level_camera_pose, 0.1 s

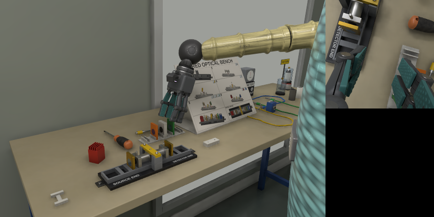R 30 312 862, -30 93 -22, -57 1 82, 54. Camera 433, 0 32 95, 100 0 0
R507578466470593478443501582054

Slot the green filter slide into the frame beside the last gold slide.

R509579478484598488443500582054
